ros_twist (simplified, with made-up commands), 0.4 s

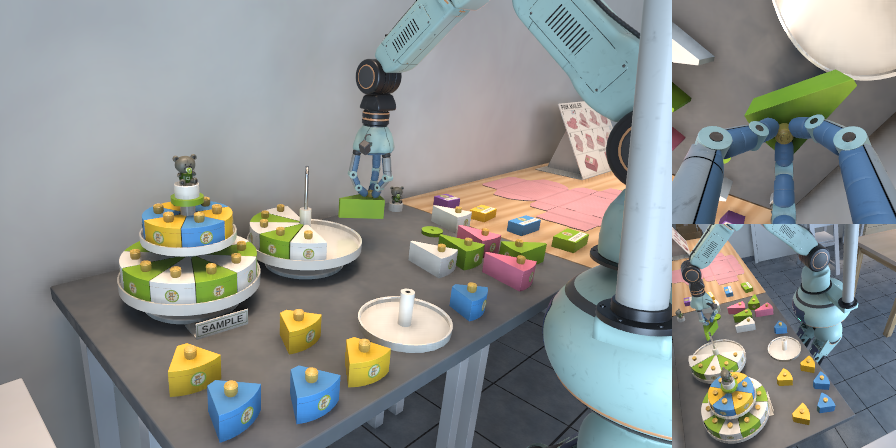R 532 -8 133, -1 0 -100, 100 2 -1, 12, tips 0 -14 146, 13 7 146, -12 7 146. Base. Camera -232 819 455, 68 -65 -34, -67 -74 5

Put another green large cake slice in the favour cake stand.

twist: {linear: {x: 0.072, y: 0.102, z: -0.001}, angular: {x: 0.00, y: 0.00, z: 1.47}}
gripper: {position: 0.000}
thumb: {thumb_x: 0.000, thumb_y: 0.000, thumb_z: 0.000}
index: {index_x: 0.000, index_y: 0.000, index_z: 0.000}
middle: {middle_x: 0.000, middle_y: 0.000, middle_z: 0.000}
cmd_vel: {linear: {x: 0.000, y: 0.000}, angular: {z: 0.000}}
